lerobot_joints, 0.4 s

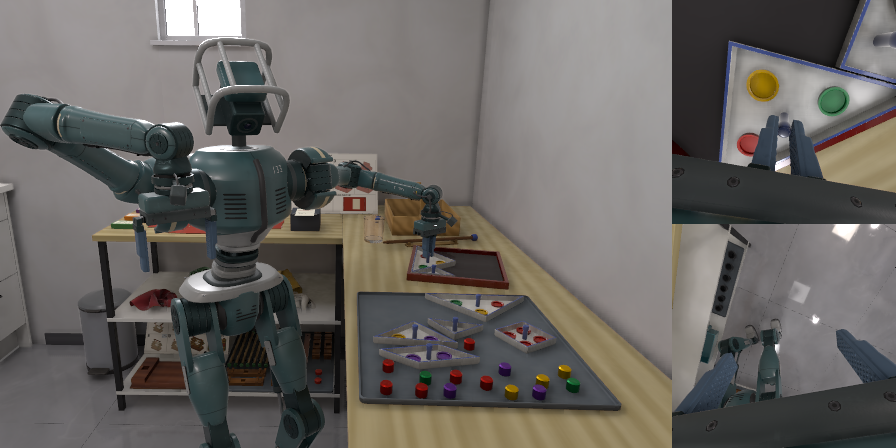R joints -21 129 34 112 -54 83 -142, 382 -291 291, 0 0 -100, 0 -100 0, 110. L joints 101 128 -108 96 -98 82 -34, 120 653 46, 0 0 -100, -5 -100 0, 14. Torso joints 438. Base. Camera 1216 -552 583, -78 57 -26, 59 81 1
{"right_j1.pos": -21.0, "right_j2.pos": 128.6, "right_j3.pos": 33.9, "right_j4.pos": 112.2, "right_j5.pos": -54.2, "right_j6.pos": 83.1, "right_j7.pos": -141.5, "right_grip.pos": 100, "left_j1.pos": 100.7, "left_j2.pos": 128.2, "left_j3.pos": -108.0, "left_j4.pos": 95.6, "left_j5.pos": -97.6, "left_j6.pos": 81.5, "left_j7.pos": -34.0, "left_grip.pos": 13, "t1.pos": 437.8, "forward.pos": 0.0, "left.pos": 0.0, "turn_left.pos": 0.0}

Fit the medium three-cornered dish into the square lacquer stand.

{"right_j1.pos": -21.0, "right_j2.pos": 128.5, "right_j3.pos": 33.9, "right_j4.pos": 112.2, "right_j5.pos": -54.3, "right_j6.pos": 83.1, "right_j7.pos": -141.6, "right_grip.pos": 100, "left_j1.pos": 100.2, "left_j2.pos": 128.4, "left_j3.pos": -106.8, "left_j4.pos": 96.2, "left_j5.pos": -97.3, "left_j6.pos": 82.4, "left_j7.pos": -33.8, "left_grip.pos": 26, "t1.pos": 437.8, "forward.pos": 0.0, "left.pos": -0.1, "turn_left.pos": 0.0}
